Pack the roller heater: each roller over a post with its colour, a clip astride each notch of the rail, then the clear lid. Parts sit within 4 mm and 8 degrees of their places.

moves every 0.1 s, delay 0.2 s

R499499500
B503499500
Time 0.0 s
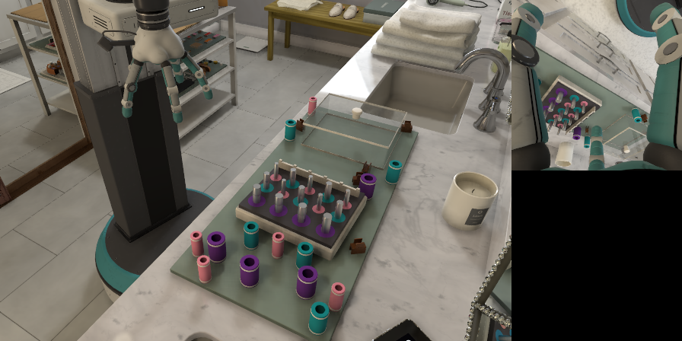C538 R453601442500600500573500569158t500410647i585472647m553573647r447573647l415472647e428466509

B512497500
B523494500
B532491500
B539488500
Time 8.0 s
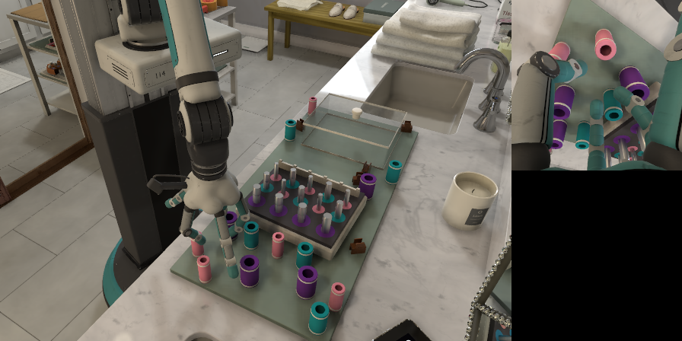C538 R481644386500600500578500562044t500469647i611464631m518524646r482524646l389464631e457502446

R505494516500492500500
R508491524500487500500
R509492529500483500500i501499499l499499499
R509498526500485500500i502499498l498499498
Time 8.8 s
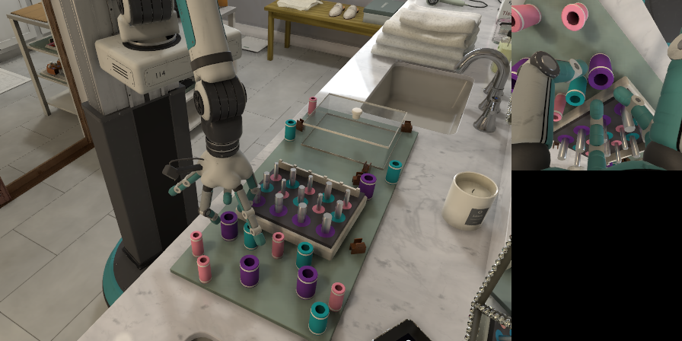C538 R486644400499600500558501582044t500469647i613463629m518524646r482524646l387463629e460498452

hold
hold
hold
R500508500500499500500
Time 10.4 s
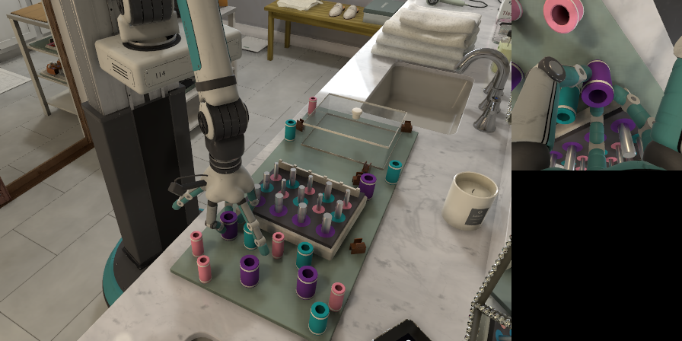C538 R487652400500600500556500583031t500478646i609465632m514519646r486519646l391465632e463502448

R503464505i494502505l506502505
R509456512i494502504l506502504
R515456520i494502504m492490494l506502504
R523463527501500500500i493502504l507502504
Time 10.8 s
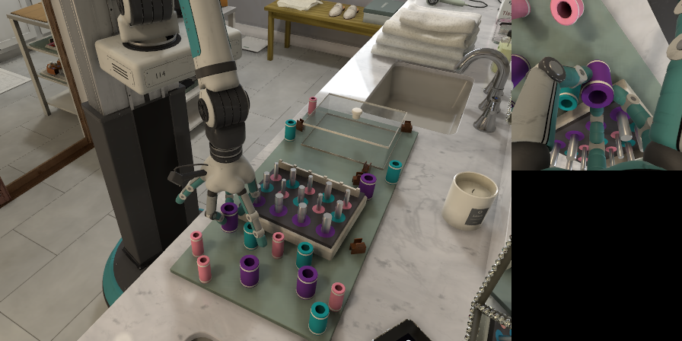C538 R488642402500600499557501582030t500478646i603467638m514518646r486519646l397467638e460495457

R526473531i493502504l507502504
R522488526i493502504l507502504
R515501519i494502503m491490494l506502503
R507504510
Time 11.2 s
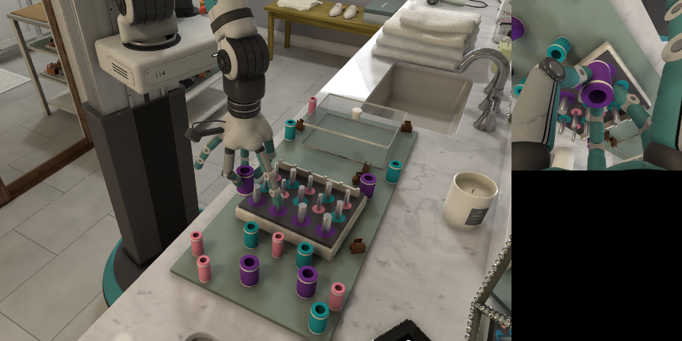C538 R497628412500600500557501582030t500478646i596469642m514518646r486519646l404469642e459489468

hold
hold
hold
hold
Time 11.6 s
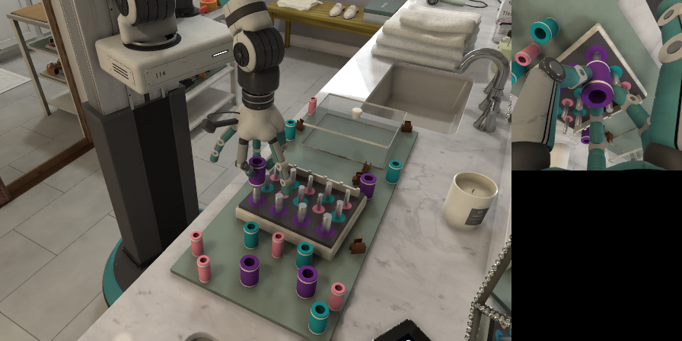C538 R502629417499600500557500582030t500478646i590471644m513518646r486519646l410471644e461489469

hold
R499503500
R499506500
R500507500
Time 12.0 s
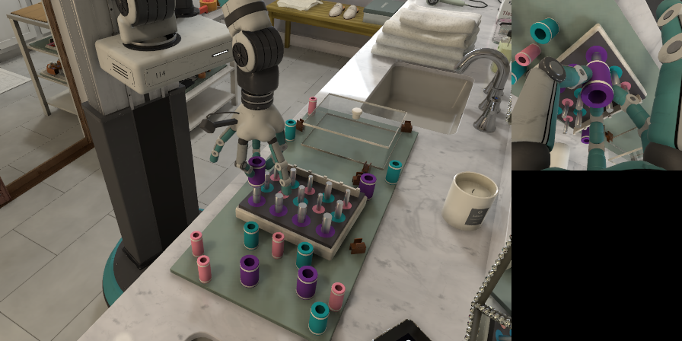C538 R501629417500600500557500582030t500478646i590471645m513518646r486519646l410471645e461489469

R499507500
R499510500
R499514500
R499518500
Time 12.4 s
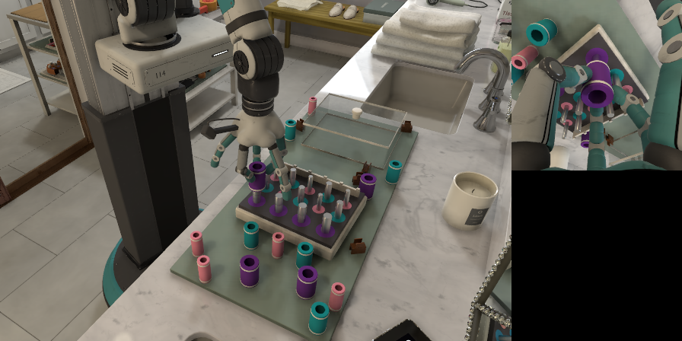C538 R502633417500600500557500582030t500478646i590471645m513518646r486519646l410471645e462490467

R498519501
R499514500
R499509500
hold
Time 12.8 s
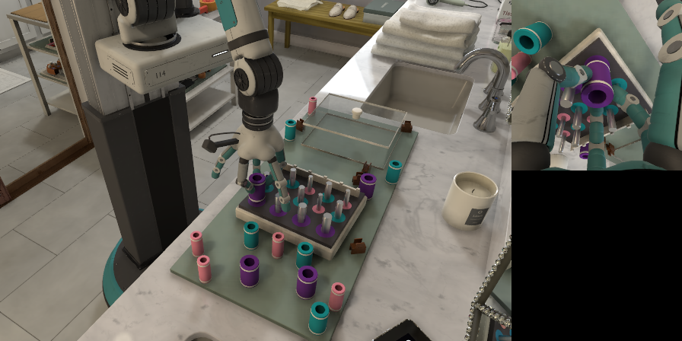C538 R502641417499600500557500582030t500478646i590471645m513518646r486519646l410471645e466494463

hold
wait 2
Rt500507497m496495497r505494497
R499499500500499500500t500501500m500499500r500499500
Rt500499500m500501500r500501500
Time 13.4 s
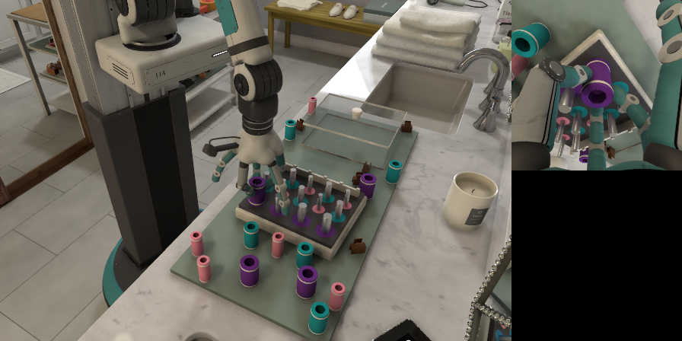C538 R502642417500600500557500582030t500478646i590471645m513518646r486519646l410471645e467495461

R499500501500498499500m500501500r499501500
Rt500499499
R498499500500499500500m501501500r499501500
R499498500500498500500t500497500m502503500r498502500
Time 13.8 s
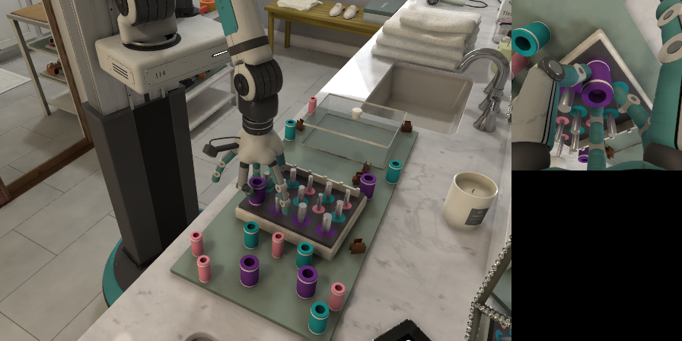C538 R502642417500600500555500583033t500476646i590471645m514520646r485520646l410471645e467495461

R499495500500498500500
R499481499i504499498m501502500l496499498
R498468496t500498500i512496493m501501500l488496493
R497468481i516495490r500501500l484495490
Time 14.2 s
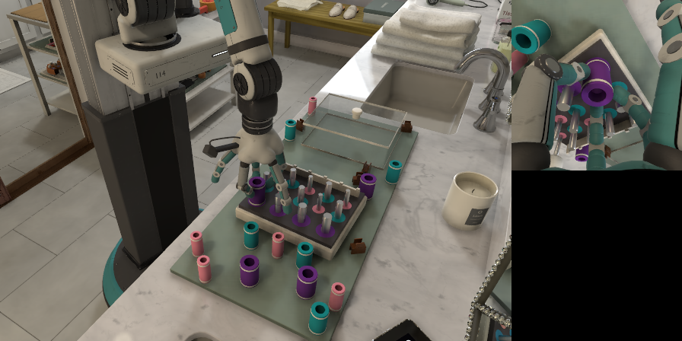C538 R502641417500600500553500585038t500473646i590471645m516522646r484522646l410471645e466494462

R496477465500501500500t500498500i515495490m502502500r499502500l485495490
R496493455500502500500t500498500i512496491l488496491
R496508451i508497494l492497494
R495516451500501500500i505498496l495498496
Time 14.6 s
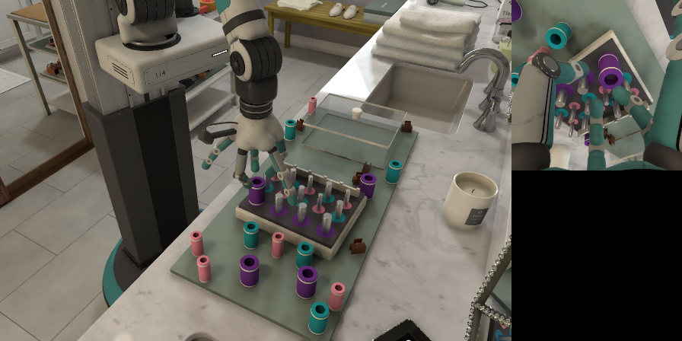C538 R501629409500600500553500585041t500472646i604466636m517523646r483523646l396466636e461491464

R495519452500502500500
R495520454499502500500
R495520457
R496518467499501500500
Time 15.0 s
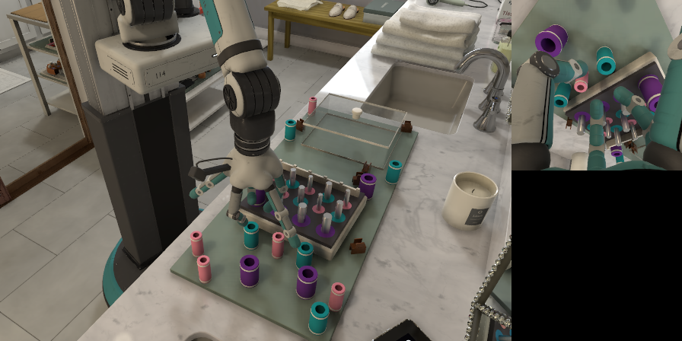C538 R499635387500600501556499583044t500470646i612464630m518524646r482524646l388464630e464501450

R498515478
R499508490
R499502498
hold
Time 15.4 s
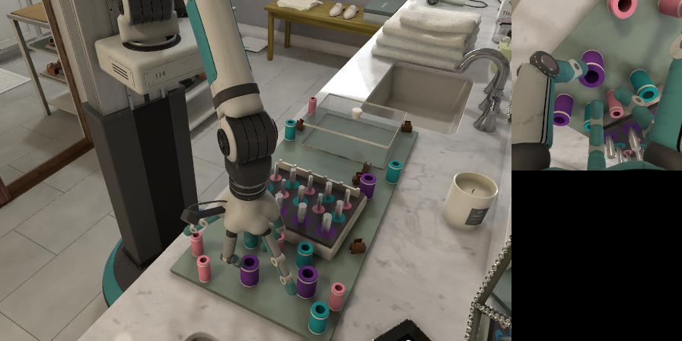C538 R498644372500600501557500582044t500470646i612463630m518524646r482524646l388463630e465512439

hold
R500507500500501500500
R500515500500503500500
R500518501500504500500
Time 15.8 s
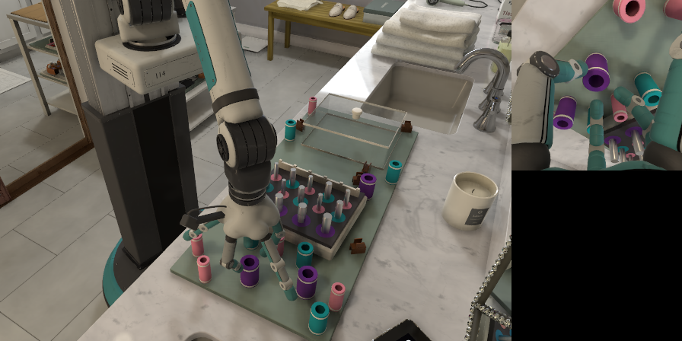C538 R497644371500600500557500582044t500470646i612463630m518524646r482524646l388463630e465512439

R500514501t500501500r501499500
R499508501t500504500m497497500r503496500
Rt500507500m495494500r505494500
R499499501500499500500t500510500m494491500r506492500
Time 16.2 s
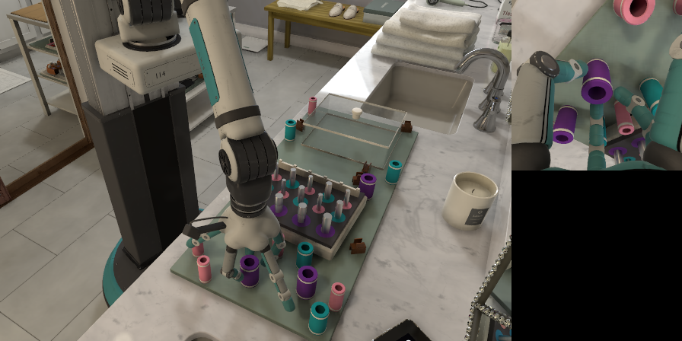C538 R498651371500600500560500580044t500470646i612463630m518524646r482524646l388463630e467516436

R499499501500498500500t500510500m494491500r506492500
Rt500503498m499498498r502497498
R499499501500498499500t500508494i497501503m495494495r505493494l503501503
Rt500514490i494502505m492490492r508489491l506502505
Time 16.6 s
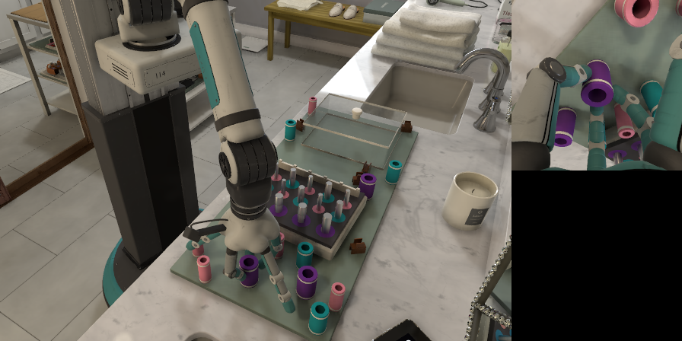C538 R498652371500600500559500581030t500477648i612463630m514519648r487519648l388463630e467517436

R500497501500499500500i494502505r508489493l506502505
R503483503500498500500t500514493i494502505l506502505
R508468506499498500500i494502505l506502505
R518463512499497500500i494502505l506502505
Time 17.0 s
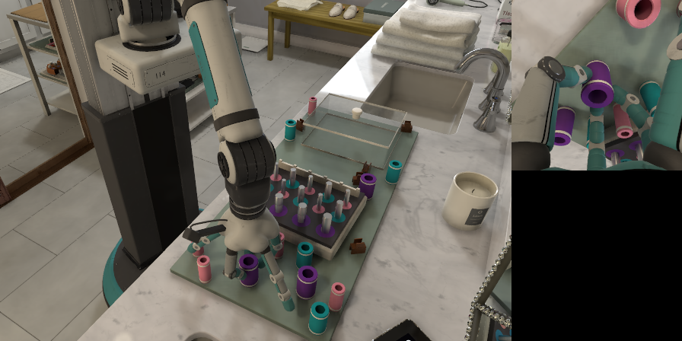C538 R498652371500600500557500582029t500478645i607465634m514518646r487518646l393465634e467517436

R528466519500495500500i494502504l506502504
R535471523501494500500
R537474524501494500500
R538477524500494500500i496501502l504501502
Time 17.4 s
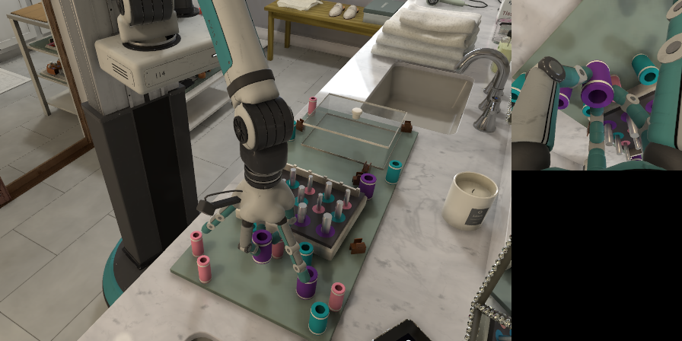C538 R508636377500600500552500586029t500478645i600467640m514518646r487518646l400467640e469507446

R539481525500493500500i494502503l506502503
R539485526500493500500
R538491524500494500500i494502503l505502503
R528501518501495499500i495502503m492491494l505502502
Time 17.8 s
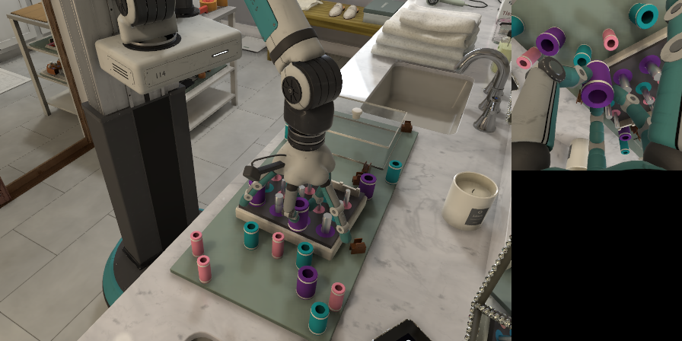C538 R525627388500600500543501590029t500478645i595469642m513518646r487518646l405469642e475504454

R516510511501497499500
R506508504
hold
hold
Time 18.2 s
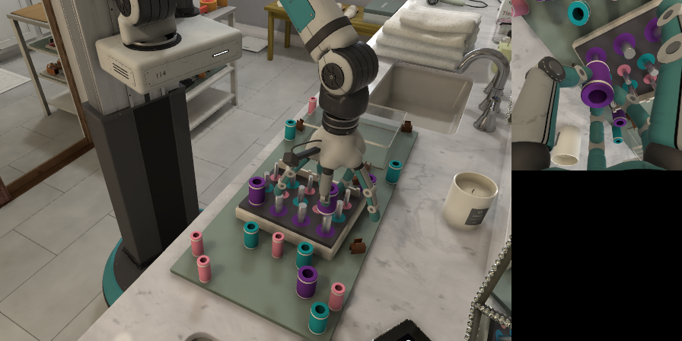C538 R537629395500600500537500593029t500478645i590471645m513518646r487518646l411471645e480506455

hold
hold
hold
hold
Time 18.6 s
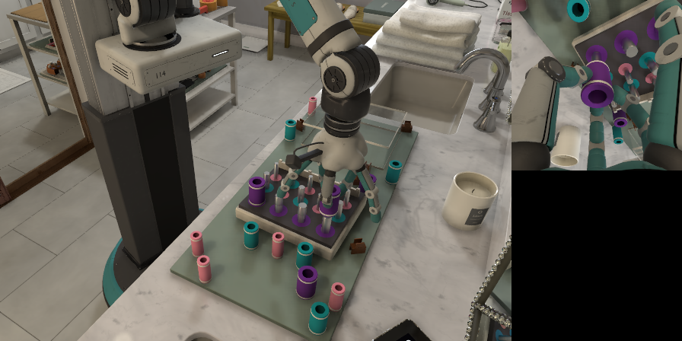C538 R537629395500600500537500593029t500478645i589471646m513518646r487518646l411471645e479506455

R498499499
hold
R498499500
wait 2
R499503501
R499507501
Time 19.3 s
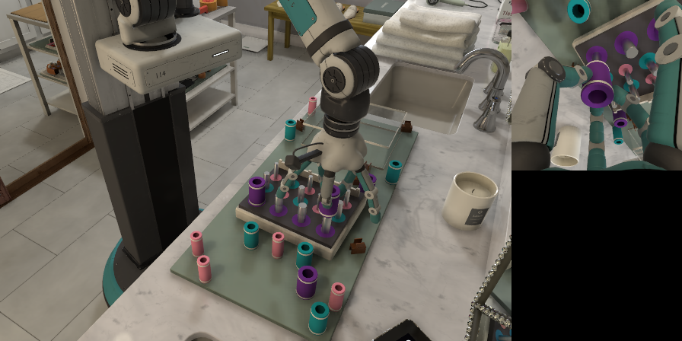C538 R537629394500600500537500593029t500478645i589471646m513518646r487518646l411471645e479506455

R499508501
R499507500
R499510500
R499514500
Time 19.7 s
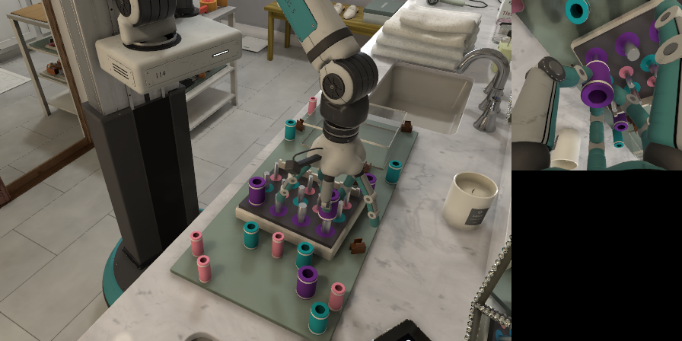C538 R537632395500600500537500593029t500478645i589471646m513518646r487518646l411471645e480508454

R499517500
R499518500
R499514500
R498509501
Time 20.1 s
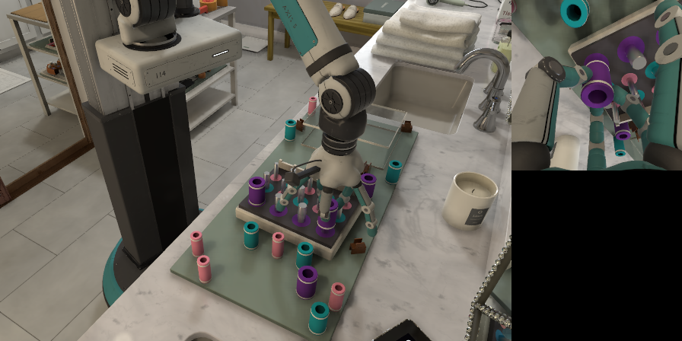C538 R537639395500600500537500593029t500478645i589471646m513518645r487518646l411471645e482510452

R498504501
hold
R499499500
hold
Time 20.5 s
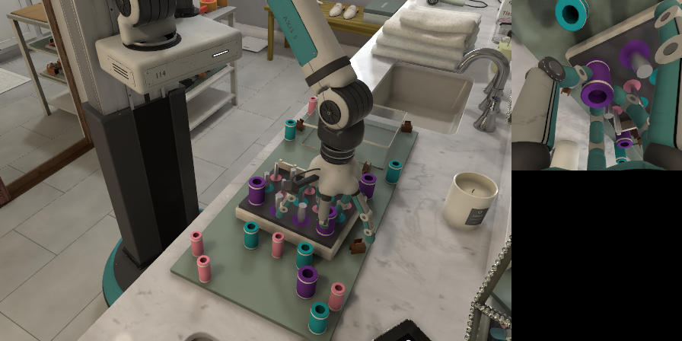C538 R537642395500600500537500593029t500478645i589471646m513518645r487518646l411471645e483513451

Rt500510496m493493496r506492496
R498499500500499500500t500503499m498498499r502497499
R498499500500498500500t500499500m501500500r500501500
Rm501500500
R499499500500499500500t500499499m500501499r500501499
R499499500500498500500m500501499r500501499
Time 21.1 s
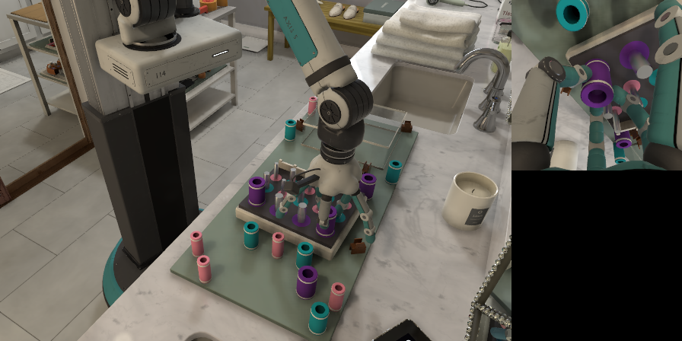C538 R537642395500600500536500593031t500477646i589471646m514519646r486519646l411471645e483513451

Rt500497500i503499499m502503500r498503500l497499499
R499499500500498500500t500497500r497503500
R499496500i504499498r498502500l496499498
R498482499t500498501i510497494r499502501l489496493
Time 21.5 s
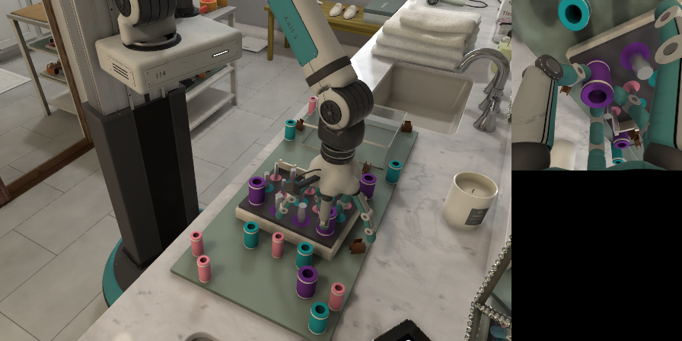C538 R537642395500600500534500594034t500475645i590471645m515520645r485520646l411471645e483513451

R496470495500498500500t500497501i511496493m502502501r499502501l485495490
R490475480500495500500i511496492r499502501l485495490
R484488464500491500500i509497493l489496492
R481500455500490500500t500499500i509497493m501501500r499501500l492497494
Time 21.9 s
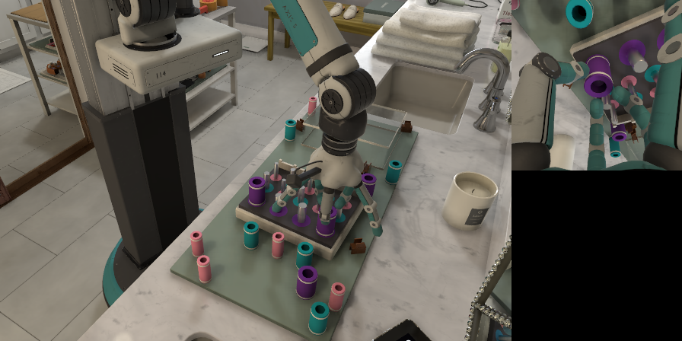C538 R536636394500600500532500595040t500472646i599468641m516522646r483523646l401468639e481510452

R481507455500490500500i509497493
R482514459500490500500
R484519464499491499500l499500499
R488521476499494499500
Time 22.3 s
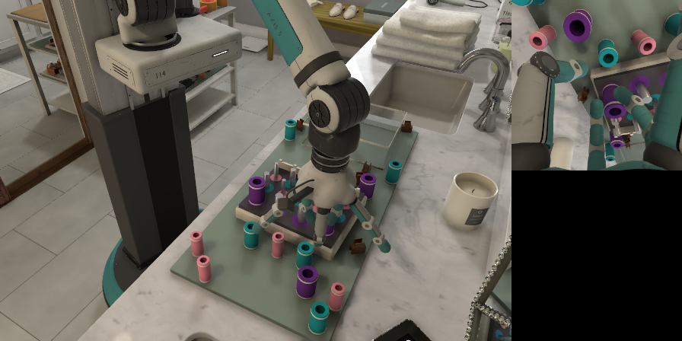C538 R529634376500600500518500598044t500470646i610464632m518524646r482524647l388463630e478515444

R494519488499497500500i502499498
R497511496
Rl498499498
Ri501500499
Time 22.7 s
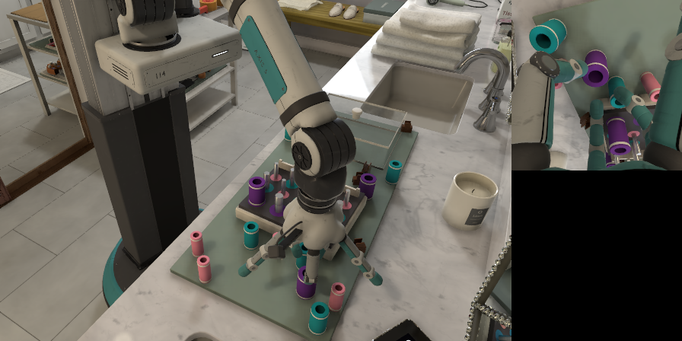C538 R524643364500600500508500600044t500470646i611464631m518524646r482524647l389464631e478525436

hold
Rl499500499
hold
R500499501
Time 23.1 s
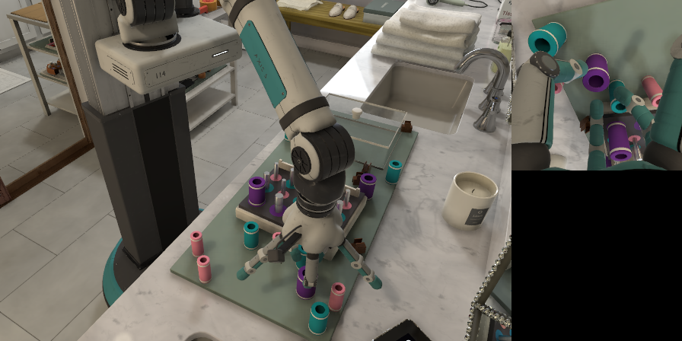C538 R524644364500600500508500600044t500470646i613463629m518524646r482524647l388464630e478525436

Rl498500498
Rl498499498
R499499501
hold
Rl499500499
R499504501500501500500
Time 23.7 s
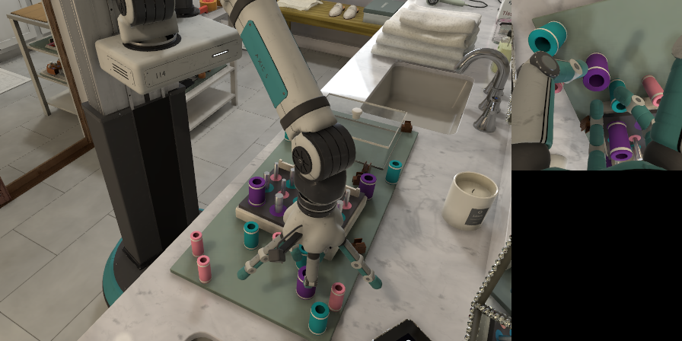C538 R524644364500600500508500600044t500470646i613463629m518524646r482524647l388464630e478525436

R499512501500502500500
R500516500500503500500
R500515500500503500500l498499498
R499511501t500503500m498498500r502497500l498499498
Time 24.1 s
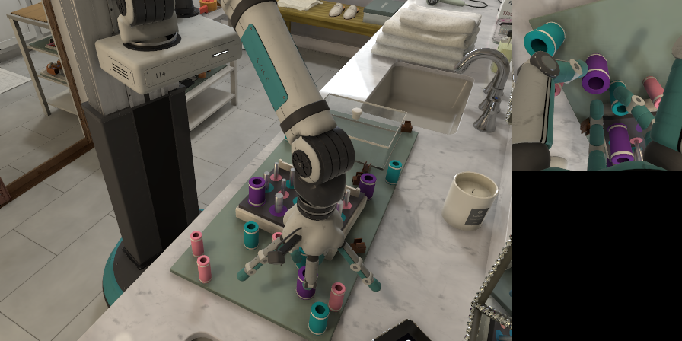C538 R524647365500600500509500600044t500470646i613463629m518524646r482524647l389464631e478526435

R499504501t500506500m496495500r504494500
R499500500500499499500t500509500m494492500r506492500
R499499500500498499500t500511500m493491500r507491500
Rt500503499i499500501m498498499r502497499l501500500
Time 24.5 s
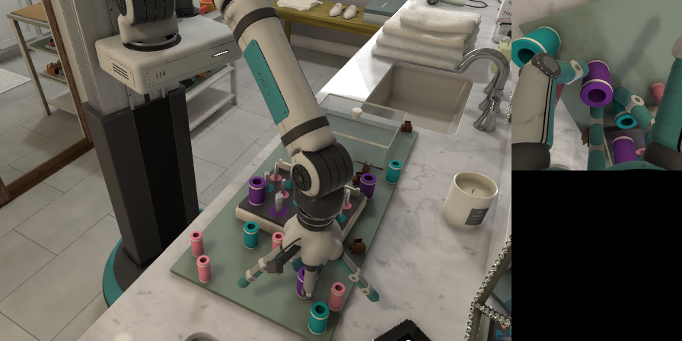C538 R524652365500600500512500599037t500474646i613463629m516522647r484521647l387463629e479529434

R499500501500499500500t500508495i496501504m496495496r505493495l503501503
R499501501500498500500t500514490i494502505m493490492r508489491l506502505
R499500501500498500500t500515491i494502506r508488492l506502505
R499490501t500516492i494502505m492489494r508487493l506502505
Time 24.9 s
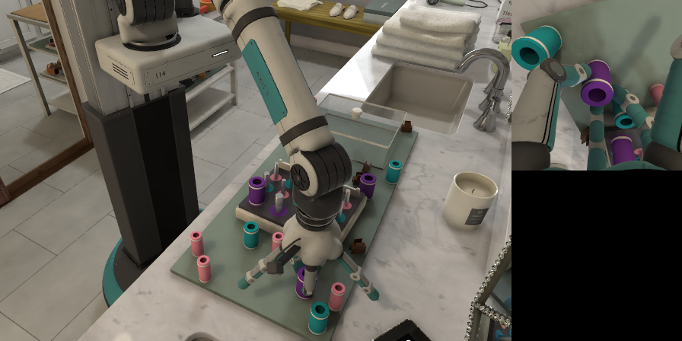C538 R524652365500600500510500600031t500476647i612463630m514519647r486519647l388464630e479529434

R499474502t500511496i494502505m495494497r505491496l506502505
R499462508500499500500i494502505l506502505
R499458517i494502504r505490495l506502504
R500460526500499500500m495493496l506502504
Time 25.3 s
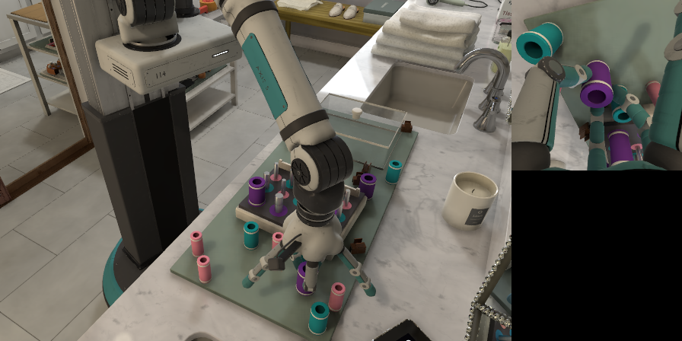C538 R524645365500600500508500600030t500477646i604466637m513518646r487519646l396466637e477523437

R500466534500498500500t500512494m494492496r506489495
R499473540500497500500i496501502l505502503
R499480544501497500500t500513493i495502503m494491495r507488494l505502503
R500487546501498500500t500512494i494502503m495492496r506489494
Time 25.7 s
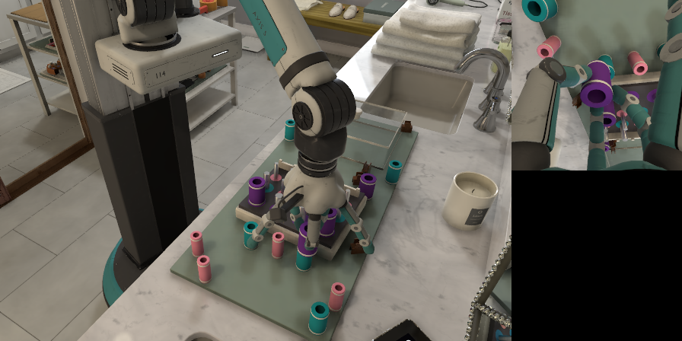C538 R525629378501600499505501600030t500477646i599468640m513518646r486519647l402468641e474508449

R499493546501498501500t500511494i495502503m495493496l503501502
R499501538500498501500i496501502r506490495l503501501
R499511524500498500500i496501502r505490495
R499513512
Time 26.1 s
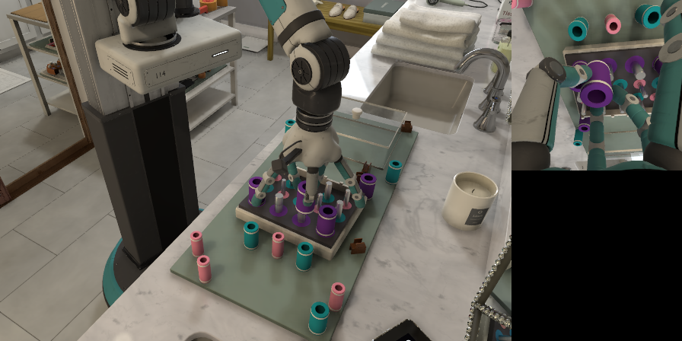C538 R525625395500600500502500600030t500477646i593470643m513518646r486519647l406470643e472500458

Rl502501501
R498500500501500500500
hold
hold
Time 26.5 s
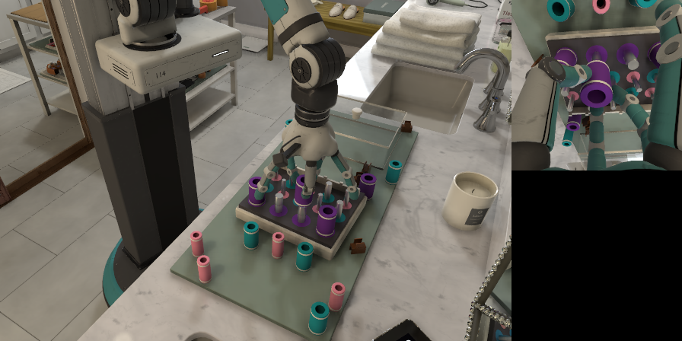C538 R525629402500600499500501600030t500477646i590471645m513518646r486519647l409470644e473499460

hold
R499503501500500499500
R499506501499500498500
R499507500499500498500
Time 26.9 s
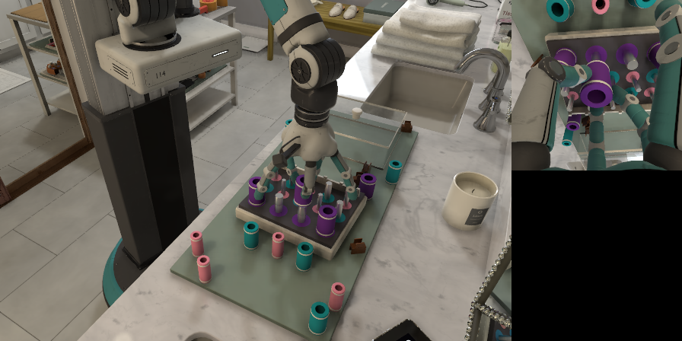C538 R525629402500600500500500600030t500477646i589471645m513518646r486519647l411471645e473499459

R499507500
R498510500
R499514500
R499517500
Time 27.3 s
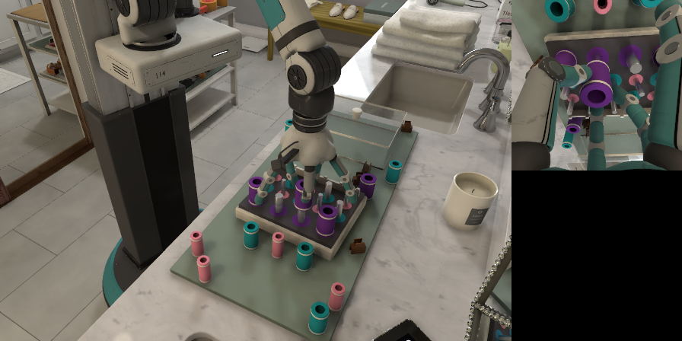C538 R525633402502600499500501600030t500477646i589471645m513518646r486519647l411471645e474501458

R499518500
R499514500
R499509500
R499504500
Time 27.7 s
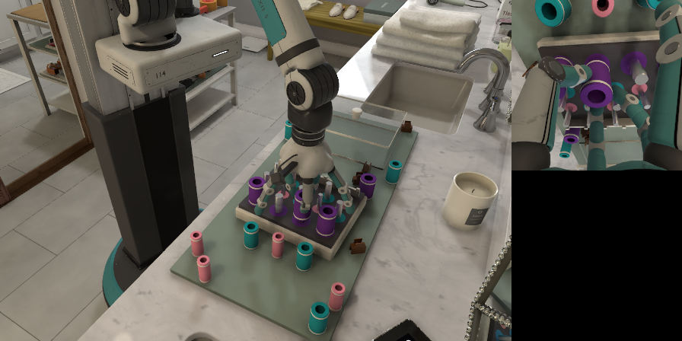C538 R525641402502600499500501600030t500477646i589471645m513518646r486519647l411471645e477504455

hold
hold
Rm496494497r505489495
hold
Rt500506498m498497499r502495498
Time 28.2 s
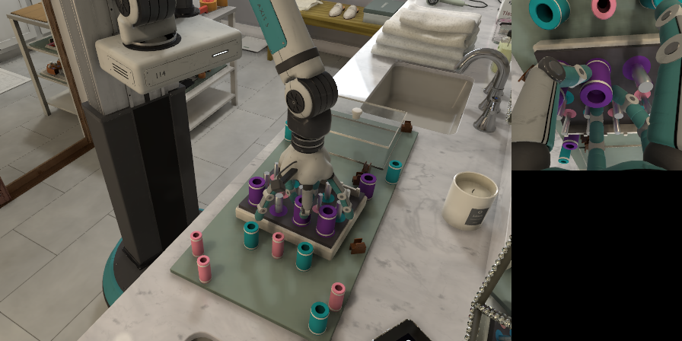C538 R525642402502600499500501600030t500477646i589471645m513518646r486519647l411471645e477505455

R498499500500499500500t500501500m500499500r501500500
Rt500499500m500501500r500501500
R499500501500498500500m501501500r500501500
Rt500499499r499501499
R499499500500499500500m501501500
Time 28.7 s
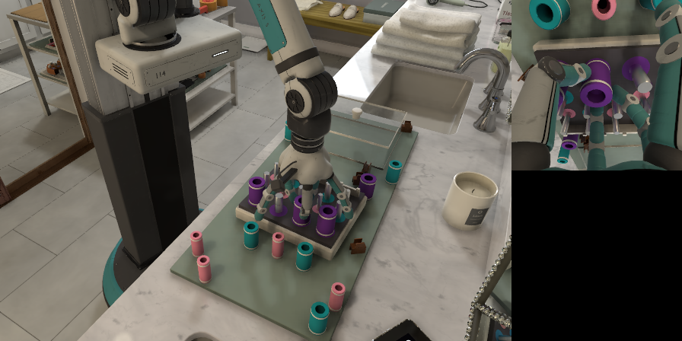C538 R525642402502600499498501600033t500475647i589471645m514519646r485520647l411471645e477505455

R499499500500498500500t500496500m502503500r497503500
R499498500r498502500
R498489500t500498500i505498497r498502500l494498497
R496474499i513496492l487496492
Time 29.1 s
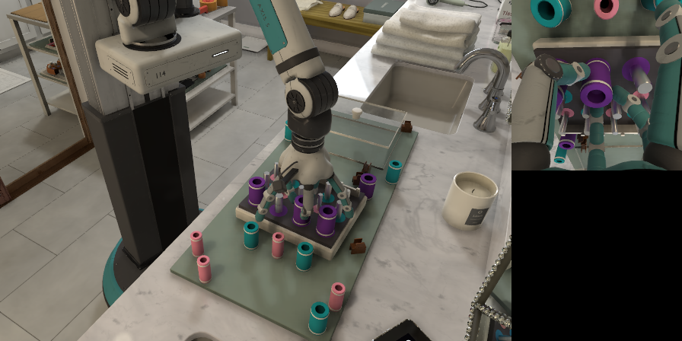C538 R525642402502600499496501600037t500473646i589471645m515521646r484522647l411471645e477505455

R486468497i513496492m501501500l485495491
R470473493500503500500t500499500i513496492l486495490
R457484489500505500500t500503500i514496489m498497500r502498500l487495490
R452496486501505500500t500501500i510497492m499498500r501499500
